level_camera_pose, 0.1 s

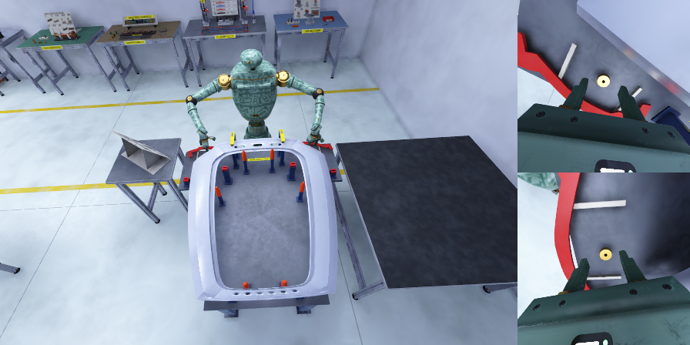R -510 1379 1300, -2 100 0, 21 1 -98, 55. L 407 1383 1307, 0 100 0, -92 0 -39, 55. Base. Camera 1481, -3 80 60, 100 4 0
R372845575498600500521501402055 L602846577500600500408500461055 B500500500

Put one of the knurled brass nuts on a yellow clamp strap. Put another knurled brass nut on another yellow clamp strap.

R368853574498600501521501402055 L599854579500600500408500461055
